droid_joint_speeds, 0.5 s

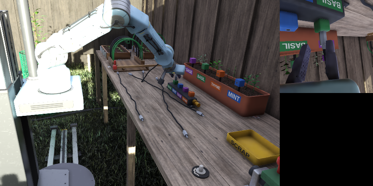R joints 47 57 49 101 -2 12 -73, 668 -42 93, 52 48 -71, -71 70 -5, 29. Torso joints 530. Base. Camera 159 -1092 448, 27 89 -37, 96 -28 3

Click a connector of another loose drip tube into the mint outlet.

[-0.29, -0.46, -0.65, -0.09, -0.32, 0.34, -0.25, 0.59, -0.001, 0.000, 0.000, 0.000]
